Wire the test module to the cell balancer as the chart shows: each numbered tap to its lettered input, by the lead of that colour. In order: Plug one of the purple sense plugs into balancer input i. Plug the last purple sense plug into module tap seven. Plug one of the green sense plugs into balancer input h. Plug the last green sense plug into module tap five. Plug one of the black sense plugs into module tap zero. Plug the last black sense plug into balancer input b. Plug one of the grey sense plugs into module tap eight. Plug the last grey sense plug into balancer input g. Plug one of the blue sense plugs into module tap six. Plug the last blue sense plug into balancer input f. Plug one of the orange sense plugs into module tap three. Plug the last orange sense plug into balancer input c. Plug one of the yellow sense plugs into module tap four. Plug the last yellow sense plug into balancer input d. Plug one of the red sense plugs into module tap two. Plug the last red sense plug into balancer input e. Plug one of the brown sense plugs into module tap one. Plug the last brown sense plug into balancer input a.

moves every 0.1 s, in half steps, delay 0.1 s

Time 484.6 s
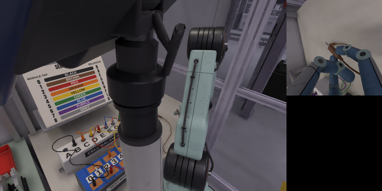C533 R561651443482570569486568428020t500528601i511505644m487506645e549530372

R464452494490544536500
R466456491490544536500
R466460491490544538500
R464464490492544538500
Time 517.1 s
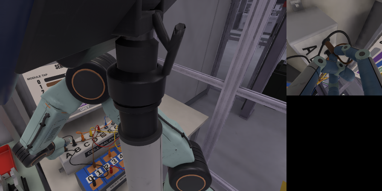C533 R411650373492573568490432572015t500528603i509503643m491502644e475540333

Rt500500497
R500500498
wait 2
R500506500
R500512502
R500520500
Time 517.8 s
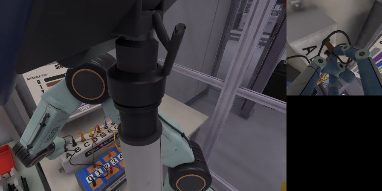C533 R411650373492573568490432572015t500528600i509503643m491502643e475540333

R500526500
R500524500t500500502
Rt500499500
R500504502
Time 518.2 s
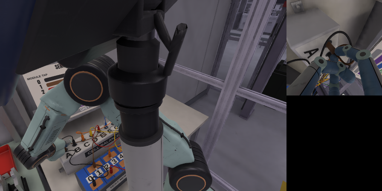C533 R411652373491573568491431572016t500528600i509505643m492505643e473542333

R498496504
R498496504
R500498500i486496492m515496492
hold
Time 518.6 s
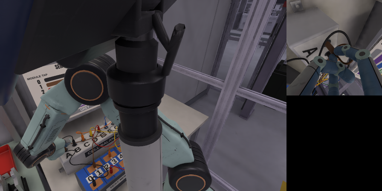C533 R411652374492573568490432572014t500527600i509502642m491502643e474541333

hold
Rt500501502i503503499m497502499
Ri507504499m493504499
Ri507504499
Rt500500499i507504499m493504499
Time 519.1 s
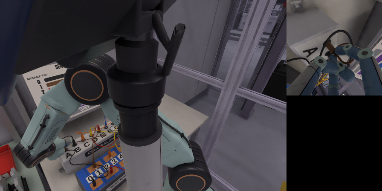C533 R411652374492573568490432572020t500528602i513505641m488504642e474541333

Rt500500498i505504503m494505503
Ri502503504m497504504
Ri498501503m501502503
Ri499501503m502500502
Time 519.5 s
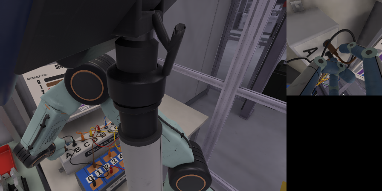C533 R411652374492573568490432572030t500528600i518509644m481509645e474541333

Rt500500501i499500502
Rt500500502
Rt500500502
Rt500500502
Ri509506500m491506500
Ri509505500
Ri509506500m491506500
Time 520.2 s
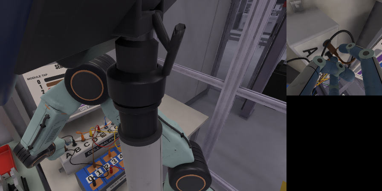C533 R411652374492573568490432572030t500528602i518510646m482510646e474541333

Ri506504500m494503500
hold
Ri502501500
hold
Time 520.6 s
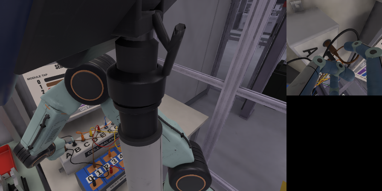C533 R411652374492573568490432572045t500528603i527516646m472516646e474541333

hold
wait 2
R501480484
R505460466
R506438454
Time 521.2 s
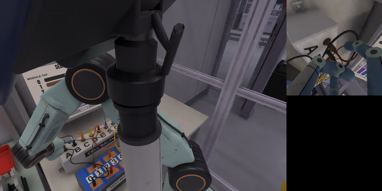C533 R411649371491573568490432572045t500528603i527516646m472516646e475540332

R506420454
R504408462
R505406472500500498500
R501402480
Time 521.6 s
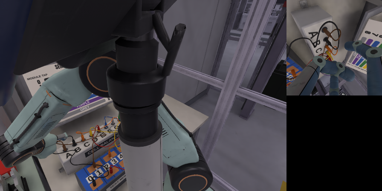C533 R413631362491573568490432572045t500528603i527516646m472516646e484533328

R499402486
R502420492
R502440498
R500468500
